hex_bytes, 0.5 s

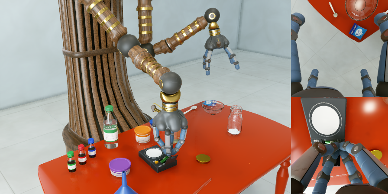R 86 631 1018, 0 100 -1, 98 -1 -21, 3, tips 0 -11 180, 11 0 181, 0 11 181, -11 0 180. L 412 457 1607, 21 97 -8, -75 11 -65, 195, tips 0 110 179, 110 0 179, 0 -110 179, -110 0 179. Camera 689, -1 37 93, 100 2 0

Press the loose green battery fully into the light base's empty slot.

80A80380781380C7FEFFF8007EF8068008008007FE80F7FB7FD7F2806800800800800800800000800800800800800800800800800800800800
